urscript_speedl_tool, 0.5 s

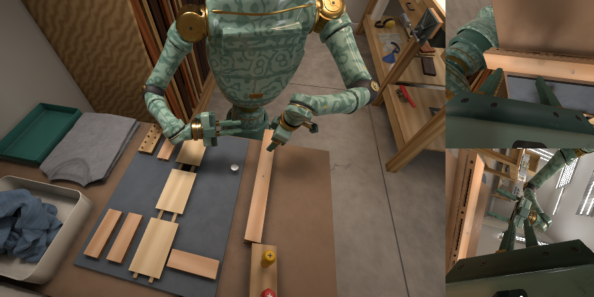R 31 579 521, 100 0 8, -4 -86 50, 18. L 167 663 527, -22 96 19, -42 9 -90, 71. Base. Camera 1569, -3 80 60, 100 3 0

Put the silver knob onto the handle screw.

speedl(in_tool([0.000, 0.000, 0.000, 0.00, 0.00, 0.00]), a=5) # right
rq_move(214) # right
speedl(in_tool([-0.012, -0.064, 0.007, -0.42, 0.01, -1.66]), a=5) # left
rq_move(91) # left
set_base([0.000, 0.000, 0.000])
